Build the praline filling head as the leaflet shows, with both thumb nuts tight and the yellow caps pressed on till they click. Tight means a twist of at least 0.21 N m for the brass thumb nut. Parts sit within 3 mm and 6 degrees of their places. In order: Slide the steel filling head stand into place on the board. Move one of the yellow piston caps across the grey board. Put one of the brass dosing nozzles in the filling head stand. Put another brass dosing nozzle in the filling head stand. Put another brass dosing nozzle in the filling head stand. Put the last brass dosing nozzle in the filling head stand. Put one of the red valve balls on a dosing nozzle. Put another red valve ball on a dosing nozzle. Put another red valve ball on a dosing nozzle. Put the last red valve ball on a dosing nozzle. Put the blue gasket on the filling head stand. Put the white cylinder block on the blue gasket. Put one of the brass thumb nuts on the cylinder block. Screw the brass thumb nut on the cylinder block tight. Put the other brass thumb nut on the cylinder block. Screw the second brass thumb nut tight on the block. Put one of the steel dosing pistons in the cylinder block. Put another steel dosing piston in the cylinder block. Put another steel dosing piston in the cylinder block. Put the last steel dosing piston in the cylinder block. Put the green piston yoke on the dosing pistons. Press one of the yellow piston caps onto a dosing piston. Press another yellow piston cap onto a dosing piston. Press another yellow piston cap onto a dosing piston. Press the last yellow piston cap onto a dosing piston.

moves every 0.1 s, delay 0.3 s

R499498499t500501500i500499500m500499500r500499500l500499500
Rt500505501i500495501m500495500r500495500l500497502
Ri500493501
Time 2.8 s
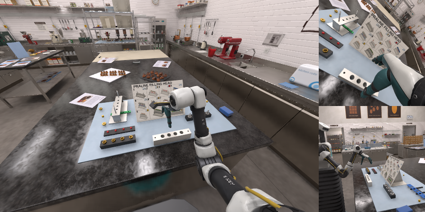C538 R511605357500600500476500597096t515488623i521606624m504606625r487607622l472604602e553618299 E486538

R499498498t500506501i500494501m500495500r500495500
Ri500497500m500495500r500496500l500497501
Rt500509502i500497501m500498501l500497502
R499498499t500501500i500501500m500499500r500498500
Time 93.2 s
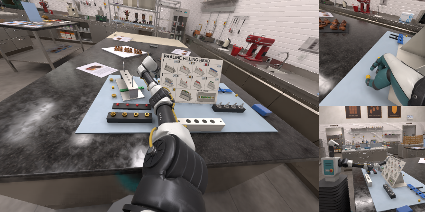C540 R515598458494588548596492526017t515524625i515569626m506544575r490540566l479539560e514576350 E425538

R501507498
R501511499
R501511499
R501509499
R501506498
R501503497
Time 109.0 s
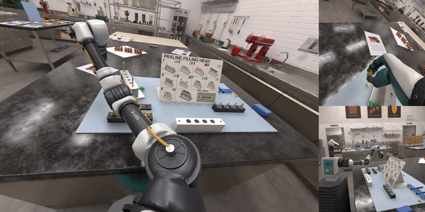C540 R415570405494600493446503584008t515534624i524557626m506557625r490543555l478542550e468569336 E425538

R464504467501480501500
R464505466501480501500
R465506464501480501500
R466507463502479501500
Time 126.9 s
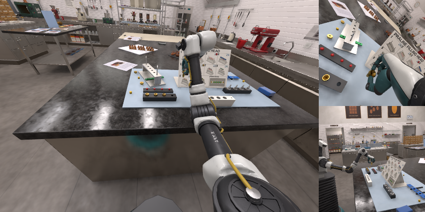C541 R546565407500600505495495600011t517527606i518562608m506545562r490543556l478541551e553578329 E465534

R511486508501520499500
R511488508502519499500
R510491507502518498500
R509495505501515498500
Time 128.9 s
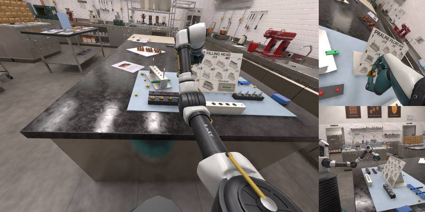C540 R556559416504600507550492586011t517527606i518561608m506545562r490543556l478541551e539567334 E465534

B537457557
B532463548
B523472536
B514483522
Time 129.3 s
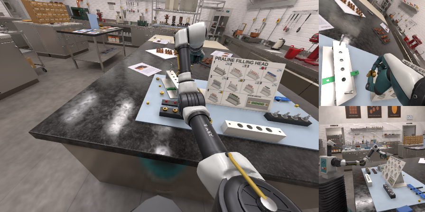C541 R555560415504600506550492586011t517527606i518561608m506545562r490543556l478541551e537567332 E465534

hold
hold
hold
hold
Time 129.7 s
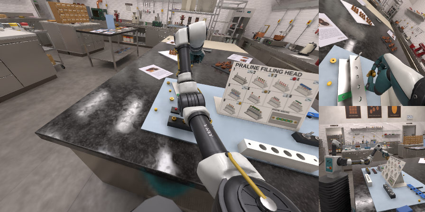C541 R555559414504600506550492586011t517527606i518561608m506545562r490543556l478541551e538567331 E465534

hold
hold
hold
hold
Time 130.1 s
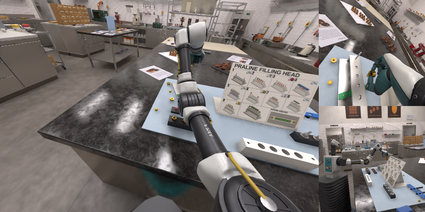C541 R556559416504600507550492586011t517527606i518561608m506545562r490543556l478541551e538567333 E465534

hold
hold
hold
Rt498502498 E486500
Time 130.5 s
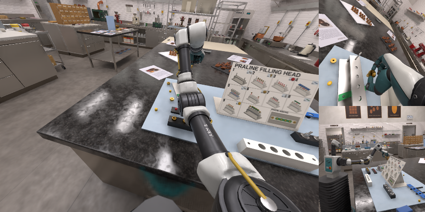C541 R556559415504600507550492586011t517527606i518561608m506545562r490543556l478541551e538567333 E465534

E460500
E431500
E415501
E422501
E448501
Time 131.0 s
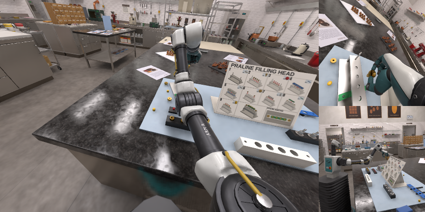C540 R541559419504600507543492590011t516527606i518561608m506545562r490543556l478541551e530567335 E460534

hold
hold
hold
hold
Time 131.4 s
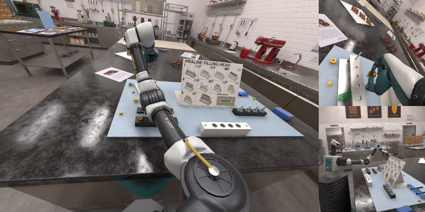C539 R486560423502600508516492598011t516527606i518561608m506545562r490543556l478541551e499568339 E444534

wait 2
R498499504
R496502509
R493510516
R491520520
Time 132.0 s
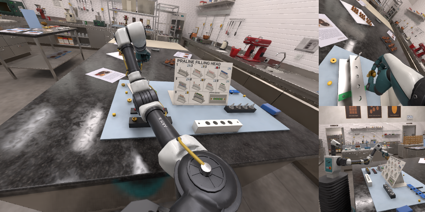C538 R479560422501600508513492599011t516527606i518561608m506545562r490543556l478541551e495567339 E442534

R490527522501500500500
R491530520
R493528516
R495523511501499501500
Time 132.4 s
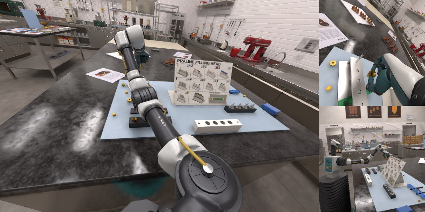C538 R476566429502600507513493599011t516527606i518561608m506545562r490543556l478541551e493564338 E442534

R498516505
R500511501
R501505499
hold
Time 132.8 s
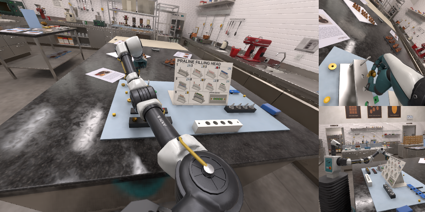C538 R473577436501600508512492599011t516527606i518561608m506545562r490543556l478541551e493564338 E442534

R501498498
hold
hold
R500505497
R500513497t500502499
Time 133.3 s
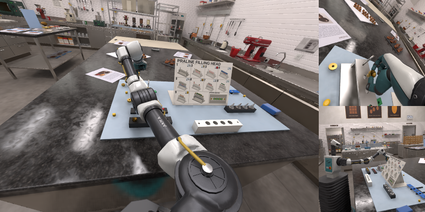C538 R473580437501600508512492599011t516527606i518561608m506545562r490543556l478541551e493566338 E442534

R500517497
R500515497
R500511497
R501509497
R501506497
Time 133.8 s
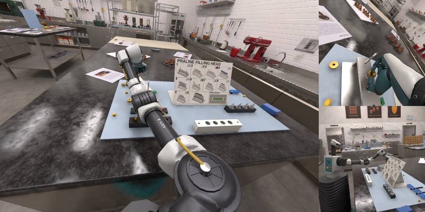C538 R472585436501600508512492599011t516527606i518561608m506545562r490543556l478541551e494570338 E442534

R501504497
hold
hold
R501500497t500502499i501495498
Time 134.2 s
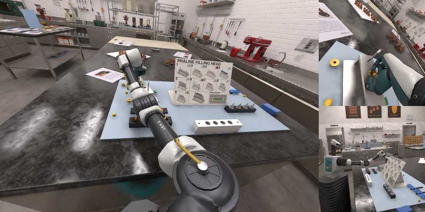C538 R472590436501600509512491599011t516527606i518562608m506545562r490543556l478541551e495574337 E442534

Rt500501500i500498500
Rt500499500i500501500
R501499497
R501491496t499496500i500502499
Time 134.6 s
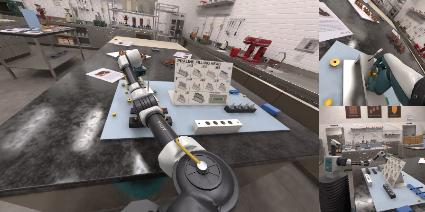C538 R472590436501600509512491599011t516528606i518562608m506545562r490543556l478541551e495574338 E442534

R502481493t499494501i499504499
R504469484i499509499m500499505r500498504l500499502
R508463476t500498500i499507500m500499506r500499504l501498505
R509462473t501500500m500500507r500498507l500499504
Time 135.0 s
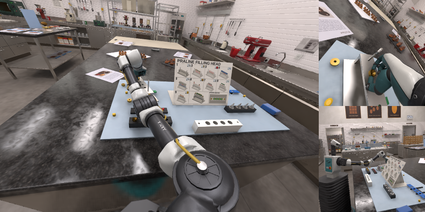C538 R473589436501600508512492599015t516525606i518565608m506545562r490543556l478541551e495574338 E442534

R508464474m500500506r500500504
R506471478500500500500i500499500m500500505r500501503l500500502
R505477483r500500502
R504486490m500500502r500499503
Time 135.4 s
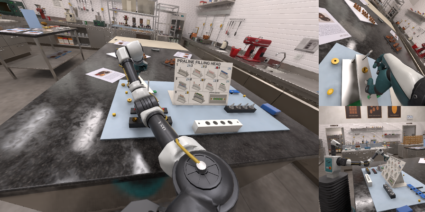C538 R475575427501600509512491599021t516522606i517572607m506544570r490541562l478540556e497575338 E442534

Rl500500502
hold
Rl501500501
Rl501500501
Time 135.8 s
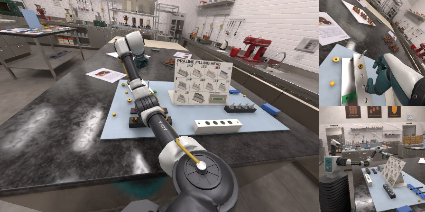C538 R477568422501600509512491599020t517522606i517571607m506544574r490541565l478540557e497575338 E442534

R500496498
R500492498l500499501e500493499
R501486498e501486498
R501479498e502478497
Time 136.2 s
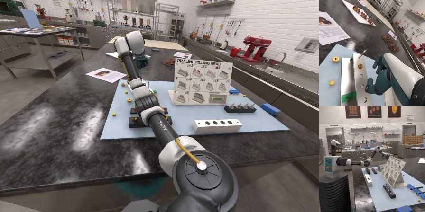C538 R477568422501600509512491599020t517522606i517571607m506544574r490540566l479540559e497574338 E442534

R501475497e502473496
R501471497e501469496
R500470498e500467496
R500472499e500469496
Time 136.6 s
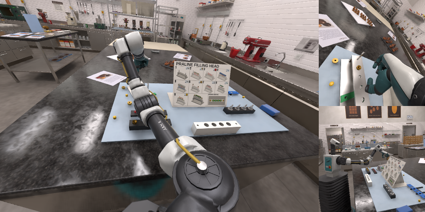C538 R474567424501600509512491599020t517522606i517571607m506544574r490540566l478539560e494573339 E442534

R500476499e501473497
R500478499501501501500e502476497
R500478498e502476497
R500476498500500500500e502473497
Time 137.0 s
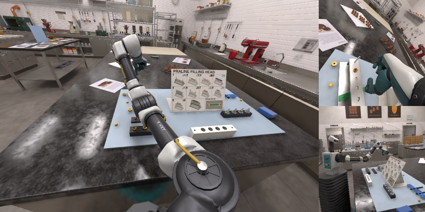C537 R471566426501600509512491599020t517522606i517571607m506544574r490540566l478539560e490572340 E442534

R500477498e502473497
R500477498e502473497
R500476498e502474498
R500477498e502475498
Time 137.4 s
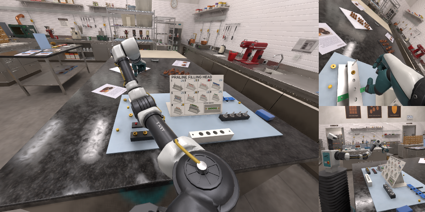C536 R467567428500600509512491599020t517522606i517571607m506544574r490540566l478539560e487570340 E442534

R500476499e501474498
R501479499e502477499
R501481498e502480499
R500482498e502480499
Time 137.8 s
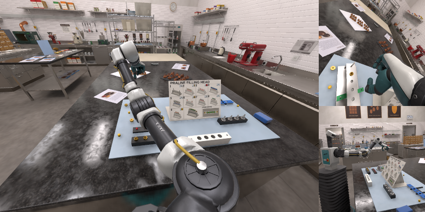C535 R464568429500600509512491599020t517522606i517571607m506544574r490540566l478539560e485569340 E442534

R500480498e502478499
R500478498e502476499
R500477498e502476499
R500477498e501476499
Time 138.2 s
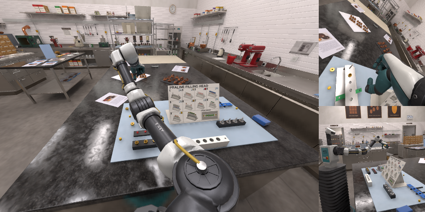C535 R463569430500600509512491599020t517522606i517571607m506544574r490540566l478539560e484570340 E442534

R500481498e502479500
R500486498e502484500
R500491498e502490500
hold
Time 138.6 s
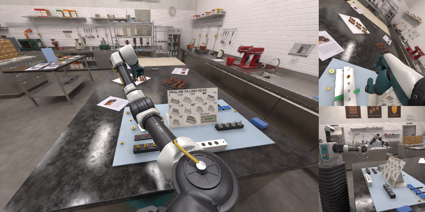C535 R462570431501600509512491599020t517522606i517571607m506544574r490540566l478539560e483569341 E442534

R501498498
hold
hold
hold
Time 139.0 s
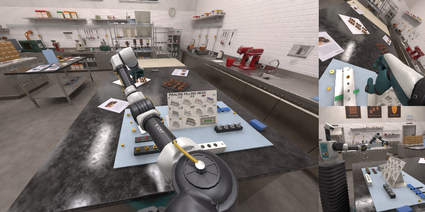C535 R462572431501600509512491599020t517522606i517571607m506544574r490540566l478539560e484571341 E442534

R503496496501502500500
R506498495501505501500
R509513492502508502500
R512530489502510503500
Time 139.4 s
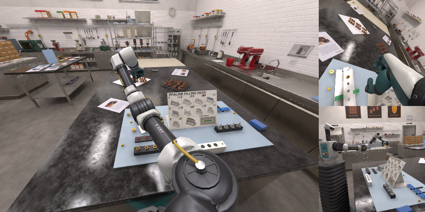C535 R462571431500600509512491599020t517522606i517571607m506544574r490540566l478539560e484570341 E442534

R513543484502510503500
R513545481503509503500
R513546476502507502500
R513545472502506502500
